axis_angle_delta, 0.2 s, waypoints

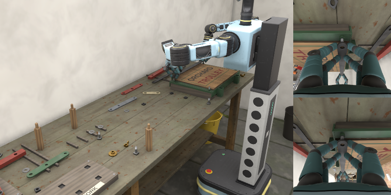R 389 -183 918, 1 41 -91, -100 1 0, 18, tips 18 -16 130, 19 18 131, -19 12 131, -19 -10 131. L 391 176 918, 0 -41 -91, 100 -1 1, 18, tips 19 17 130, 19 -17 130, -19 -11 131, -19 12 131. Base. Camera -525 1703 1593, 54 -72 -42, -80 -59 -1

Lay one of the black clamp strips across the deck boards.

right position: 0.0 0.0 -0.6; rotation: -0.92 -0.08 -0.39 0.4; gripper: 0.3; thumb: 0.0 1.3 -0.5; index: 0.0 -2.0 -0.8; middle: 0.0 -2.0 -1.0; ring: 0.0 2.1 -1.1
left position: -0.1 0.0 -0.7; rotation: 0.99 -0.05 -0.12 0.3; gripper: 0.3; thumb: 0.0 -1.2 -0.4; index: 0.0 2.0 -0.9; middle: 0.0 2.1 -1.1; ring: 0.0 -2.1 -1.1
